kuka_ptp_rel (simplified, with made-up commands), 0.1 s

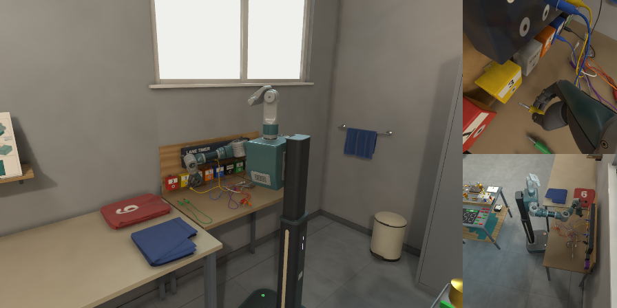R joints 77 12 -93 70 -124 95 -16, 644 -22 874, 35 21 -91, -9 -96 -26, 9, tips 15 33 125, 23 57 125, 7 58 125, -10 43 56, -22 42 50. Torso joints 706. Base. Camera -601 1145 1556, 59 -76 -26, -79 -61 0

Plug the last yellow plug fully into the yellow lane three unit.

PTP_REL {A1 -0.16, A2 -0.10, A3 0.37, A4 -0.61, A5 0.42, A6 0.72, A7 1.51}
GRIP(0.0)
